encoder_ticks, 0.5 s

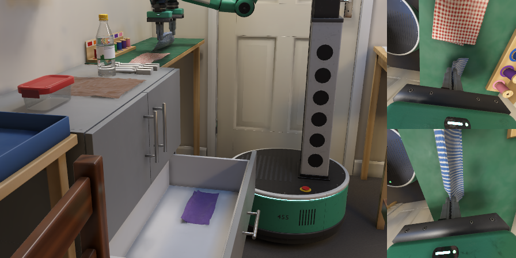R joints 26 10 -13 81 15 -104 102, 620 -243 872, 0 0 -100, 100 0 0, 3. L joints 54 2 -72 61 51 -85 -35, 628 -46 870, 0 0 -100, 100 1 0, 3. Torso joints 798. Base. Camera 0 1989 1127, 21 -92 -32, -97 -22 0
2341,2157,1896,2972,2213,864,3209,3,2660,2071,1231,2738,2626,1085,1647,3,798,0,0,2048

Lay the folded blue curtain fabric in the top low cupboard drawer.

2356,2158,1905,3027,2217,793,3216,4,2682,2086,1248,2798,2639,1029,1671,6,798,0,0,2048
